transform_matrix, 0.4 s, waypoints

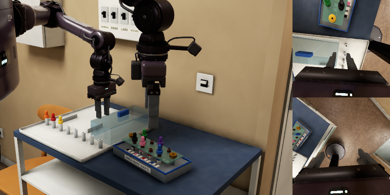R 504 -199 356, 0 0 -100, 0 -100 0, 110. L 356 347 143, 1 0 -100, -66 -75 0, 32. Base. Camera 452 -897 620, 6 95 -31, 100 -5 2
right matrix: 1.000 0.000 -0.003 0.504 0.000 -1.000 0.000 -0.199 -0.003 0.000 -1.000 0.356; gripper: 0.110
left matrix: 0.752 -0.659 0.008 0.356 -0.659 -0.752 -0.003 0.347 0.008 -0.002 -1.000 0.143; gripper: 0.032
base: 0.000 0.000 0.000

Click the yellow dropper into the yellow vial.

right matrix: 1.000 0.000 -0.002 0.504 0.000 -1.000 0.000 -0.199 -0.002 0.000 -1.000 0.356
left matrix: 0.746 -0.666 -0.002 0.235 -0.666 -0.746 -0.002 0.436 0.000 0.003 -1.000 0.129
